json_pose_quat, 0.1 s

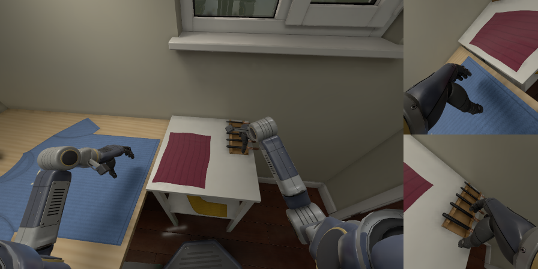R 545 -229 868, 0 0 -100, 98 -17 0, 84, tips 15 -3 124, 23 93 126, 6 98 125, -10 40 66, -21 39 60. L 455 305 868, 0 0 -100, -90 44 0, 85, tips 15 3 124, 21 -96 125, 4 -97 125, -12 -98 122, -28 -98 105. Base. Camera 112 -5 1423, 67 -4 -75, -6 -100 0
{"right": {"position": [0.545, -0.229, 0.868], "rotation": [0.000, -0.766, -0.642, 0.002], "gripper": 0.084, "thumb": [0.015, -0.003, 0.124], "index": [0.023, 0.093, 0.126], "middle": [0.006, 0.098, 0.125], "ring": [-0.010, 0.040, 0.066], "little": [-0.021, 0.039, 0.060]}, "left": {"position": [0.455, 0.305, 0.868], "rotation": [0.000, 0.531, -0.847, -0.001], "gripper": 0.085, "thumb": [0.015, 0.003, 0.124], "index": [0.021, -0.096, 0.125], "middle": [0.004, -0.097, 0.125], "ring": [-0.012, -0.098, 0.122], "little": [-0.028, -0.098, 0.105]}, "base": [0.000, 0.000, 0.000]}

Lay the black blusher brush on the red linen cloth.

{"right": {"position": [0.545, -0.228, 0.857], "gripper": 0.064, "thumb": [0.015, 0.009, 0.124], "index": [0.024, 0.083, 0.126], "middle": [0.006, 0.086, 0.125]}, "left": {"position": [0.455, 0.304, 0.861], "gripper": 0.063, "thumb": [0.015, -0.010, 0.124], "index": [0.021, -0.084, 0.125], "middle": [0.004, -0.085, 0.125], "ring": [-0.012, -0.086, 0.122], "little": [-0.027, -0.090, 0.108]}}
